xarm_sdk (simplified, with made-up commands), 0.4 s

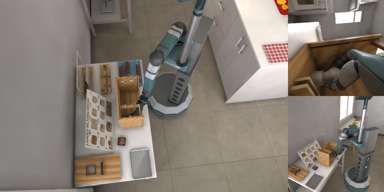R 106 667 855, 42 66 -63, -47 75 47, 39, tips 13 13 125, 21 67 126, 4 67 126. Base. Camera -190 1060 2426, 18 -36 -92, -89 -46 1
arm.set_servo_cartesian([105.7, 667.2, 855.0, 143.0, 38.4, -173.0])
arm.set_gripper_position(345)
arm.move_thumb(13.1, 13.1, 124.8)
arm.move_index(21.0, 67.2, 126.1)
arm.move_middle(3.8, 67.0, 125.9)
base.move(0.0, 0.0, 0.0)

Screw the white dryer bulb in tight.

arm.set_servo_cartesian([107.7, 668.8, 856.1, 150.9, 12.3, -179.4])
arm.set_gripper_position(189)
arm.move_thumb(17.0, 37.8, 119.8)
arm.move_index(20.0, 53.5, 121.2)
arm.move_middle(4.7, 60.8, 123.1)
